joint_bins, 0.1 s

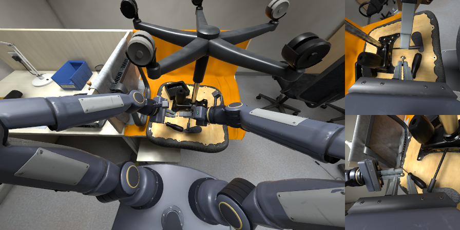R joints -37 5 -20 130 62 32 -50, 360 5 207, 28 79 -55, 35 -62 -70, 23. L joints 19 1 33 130 28 26 69, 374 61 181, 36 -59 -72, -89 0 -45, 4. Torso joints 395. Base. Head 9 54. Camera 43 11 648, 57 9 -81, 15 -99 0

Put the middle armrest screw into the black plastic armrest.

128 130 129 128 132 127 125 53 128 128 128 128 128 128 128 0 128 128 128 128 128 128
